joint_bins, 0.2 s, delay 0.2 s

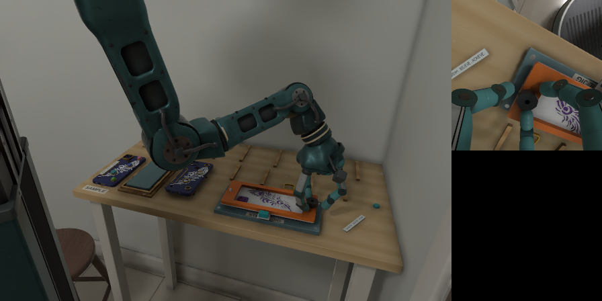R joints 1 9 97 -29 -78 -134, 472 -64 53, -1 -1 -100, -66 76 0, 38, tips 0 -27 153, 24 14 152, -24 14 152. Torso joints 745. Base. Camera 28 -495 483, 40 80 -46, 89 -45 0

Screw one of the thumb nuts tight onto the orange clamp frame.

130 127 130 136 133 113 49 128 132 129 124 126 128 130 126 128 128 128 128 128
